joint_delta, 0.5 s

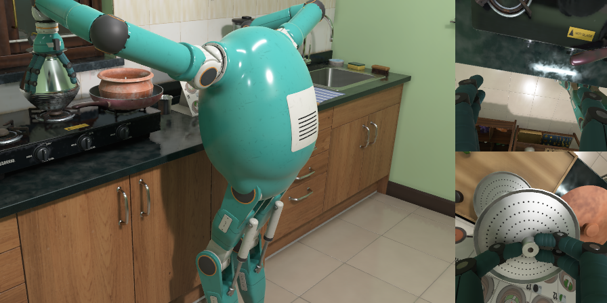R joints 63 112 -67 111 107 -71 -102, 331 -484 131, -3 5 -100, -45 89 6, 13, tips 0 -18 130, 12 12 131, -12 12 131. L joints 33 112 -11 96 -68 99 -79, 353 509 298, 0 0 -100, 0 -100 0, 126, tips 0 75 145, 12 -74 147, -12 -74 147. Torso joints 475. Base. Camera -912 1399 661, 54 -76 -36, -81 -59 3

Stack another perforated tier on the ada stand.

R691347506602452364744487t500517490i500485491m500485491 L499501500499501499499500 B500500500
